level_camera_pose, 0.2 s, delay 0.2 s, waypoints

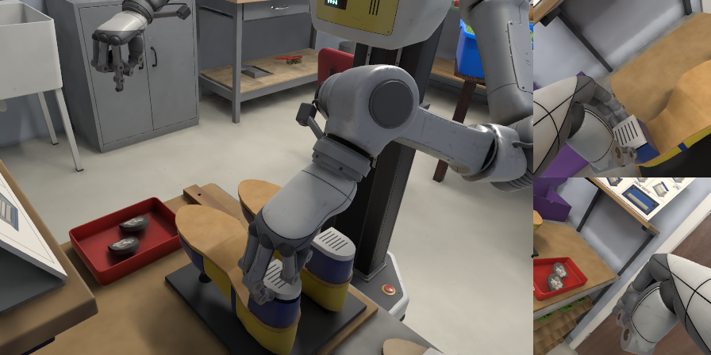R -281 305 793, -11 96 -27, -37 -29 -88, 0, tips 22 47 87, 19 51 134, 7 47 80, -11 43 71. L 35 370 355, -1 100 0, 72 1 70, 38, tips 14 -23 134, 25 -78 136, 6 -77 135, -11 -46 60. Base. Camera 1345, 3 54 84, 100 -5 0
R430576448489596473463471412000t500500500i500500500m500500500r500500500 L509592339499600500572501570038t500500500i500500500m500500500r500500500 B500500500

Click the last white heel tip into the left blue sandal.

L509594339500600500572500570024t504449476i497528490m500525490r500501501
